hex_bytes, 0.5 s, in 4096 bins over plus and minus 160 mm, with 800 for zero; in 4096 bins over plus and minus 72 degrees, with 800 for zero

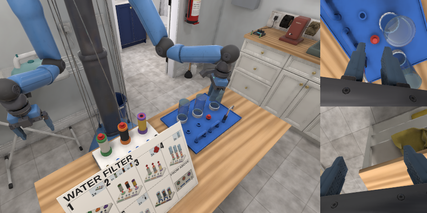R -504 579 436, 0 100 0, 88 0 47, 94. L 264 540 633, -10 99 -1, 0 1 100, 28. Base. Camera 727, 1 70 72, 100 -2 0

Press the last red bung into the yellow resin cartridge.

80080080080080080000067186FCBF7EB87182EB28800800800
